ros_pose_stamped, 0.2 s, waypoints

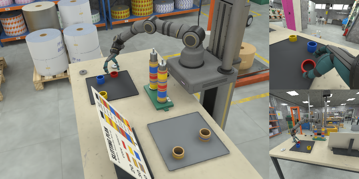R 467 -295 823, -4 62 -78, 100 7 1, 64, tips 13 1 105, 18 77 105, 4 77 105. Base. Camera 763 1042 1646, -25 -77 -59, -94 35 -5
pose: {position: {x: 0.4673, y: -0.2952, z: 0.8229}, orientation: {x: -0.642, y: -0.692, z: -0.226, w: 0.240}}
gripper: {position: 0.0635}
thumb: {thumb_x: 0.0127, thumb_y: 0.0012, thumb_z: 0.1045}
index: {index_x: 0.0178, index_y: 0.0771, index_z: 0.1054}
middle: {middle_x: 0.0037, middle_y: 0.0774, middle_z: 0.1054}
base: {forward: 0.0000, left: 0.0000, turn_left: 0.000}

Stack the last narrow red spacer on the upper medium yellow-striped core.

pose: {position: {x: 0.4671, y: -0.2862, z: 0.8055}, orientation: {x: -0.642, y: -0.692, z: -0.226, w: 0.240}}
gripper: {position: 0.0542}
thumb: {thumb_x: 0.0127, thumb_y: 0.0059, thumb_z: 0.1045}
index: {index_x: 0.0178, index_y: 0.0724, index_z: 0.1054}
middle: {middle_x: 0.0037, middle_y: 0.0727, middle_z: 0.1054}
